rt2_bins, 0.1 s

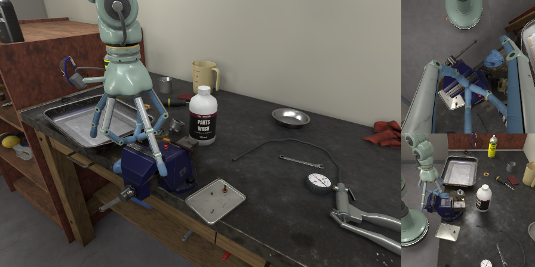R 308 -447 145, 0 -1 -100, 91 -41 1, 2, tips 0 -7 164, 112 -36 184, 4 6 166, -4 6 165, -124 -40 178. Camera -115 -677 456, 84 16 -51, 21 -98 3

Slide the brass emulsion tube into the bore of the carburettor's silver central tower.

0 129 129 127 128 128 130 255 128 128 128 128 128 128 128 128 128 128 128 128 128 128 128
